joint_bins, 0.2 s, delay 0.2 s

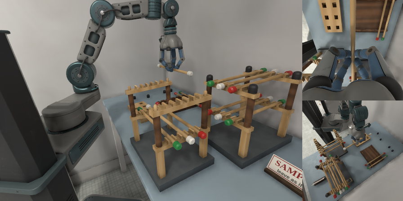R joints 3 65 24 73 0 83 33, 380 -410 286, 0 0 -100, -21 -98 0, 15, tips 0 -16 156, 18 0 156, 0 18 156, -16 0 156. Torso joints 588. Base. Camera -411 -436 431, 91 17 -37, 15 -98 -10

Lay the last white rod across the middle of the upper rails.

133 146 114 142 119 129 111 0 128 128 128 128 128 128 128 128 128 128 128 128 128 128 128 128
